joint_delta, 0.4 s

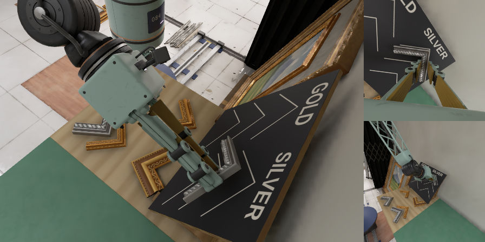R joints 55 40 102 -83 -45 0, 769 -632 292, 86 0 -50, 35 -71 61, 24. Torso joints 153. Base. Camera 791 -793 687, -25 47 -85, 81 59 8

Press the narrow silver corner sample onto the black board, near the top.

R485519482516509495476 B500500500
